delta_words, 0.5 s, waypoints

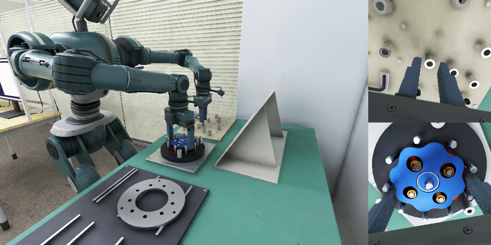R -25 314 648, 0 100 0, 67 0 -74, 99. L 83 325 910, 0 100 0, -46 0 -89, 25. Base. Camera 363, -1 35 94, 100 3 0

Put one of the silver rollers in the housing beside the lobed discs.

R left 5 up 32 near 71 ccw 1 close 11 L right 1 down 9 tipaway 0 close 15 B500500500
